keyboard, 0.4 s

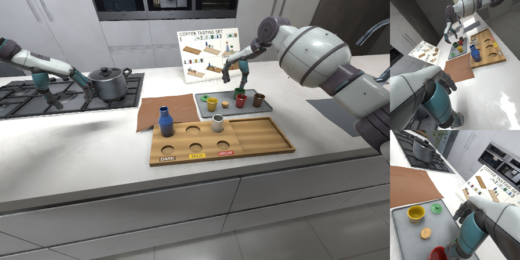R 190 324 712, 2 100 -1, -67 2 74, 70, tips 22 13 153, 30 103 155, 6 103 155. L -425 280 466, 0 100 0, -82 0 -58, 64, tips 22 -16 153, 30 -101 154, 6 -100 154. Base. Head 0 42. Camera 1360, 0 67 74, 100 0 0

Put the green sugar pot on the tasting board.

R> d32 f25 w27 e1 j1 L> x1
